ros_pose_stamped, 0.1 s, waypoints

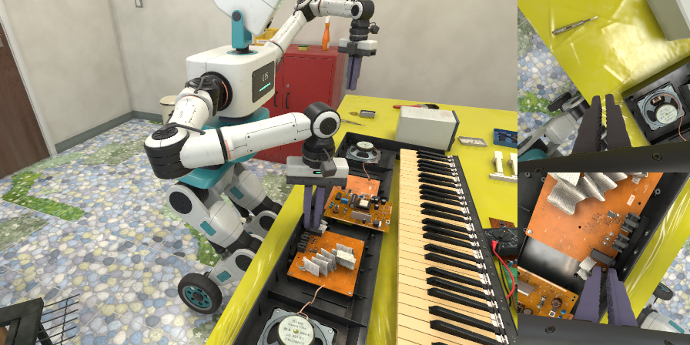R 408 -375 37, 1 0 -100, -96 -28 -1, 10. L 400 270 207, 0 0 -100, 91 -43 0, 8. Base. Camera 506 -974 516, -32 81 -50, 93 36 0
right_pose: {position: {x: 0.4076, y: -0.3745, z: 0.0372}, orientation: {x: -0.801, y: 0.599, z: -0.001, w: 0.004}}
right_gripper: {position: 0.0102}
left_pose: {position: {x: 0.3996, y: 0.2695, z: 0.2071}, orientation: {x: -0.844, y: -0.536, z: 0.000, w: 0.002}}
left_gripper: {position: 0.0075}
base: {forward: 0.0000, left: 0.0000, turn_left: 0.000}

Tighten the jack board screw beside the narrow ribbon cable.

right_pose: {position: {x: 0.4040, y: -0.3760, z: 0.0372}, orientation: {x: -0.912, y: 0.411, z: 0.000, w: 0.004}}
left_pose: {position: {x: 0.3997, y: 0.2698, z: 0.2066}, orientation: {x: -0.841, y: -0.541, z: 0.002, w: -0.003}}
left_gripper: {position: 0.0088}
base: {forward: -0.0002, left: 0.0000, turn_left: 0.000}
